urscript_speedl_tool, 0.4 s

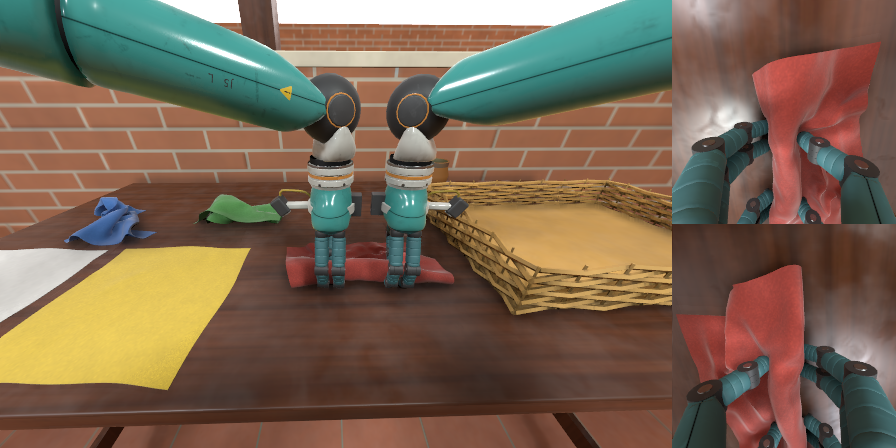R 96 243 289, 0 100 -2, -6 -2 -100, 29, tips 0 -23 144, 12 23 146, -12 23 146. L -5 243 287, 1 100 -2, 5 2 100, 28, tips 0 23 145, 12 -22 146, -12 -22 146. Base. Head 0 29. Camera 260, 0 48 88, 100 0 0

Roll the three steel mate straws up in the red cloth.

speedl(in_tool([0.000, 0.000, 0.000, 0.00, 0.00, 0.00]), a=5) # right
rq_move(235) # right
set_thumb([0.000, 0.023, -0.007]) # right
set_index([0.000, -0.015, -0.004]) # right
set_middle([0.000, -0.015, -0.004]) # right
speedl(in_tool([0.000, 0.000, 0.000, 0.00, 0.00, 0.00]), a=5) # left
rq_move(252) # left
set_thumb([0.000, -0.033, -0.014]) # left
set_index([0.000, 0.027, -0.009]) # left
set_middle([0.000, 0.029, -0.011]) # left
set_base([0.000, 0.000, 0.000])
set_head([0.00, 0.00])
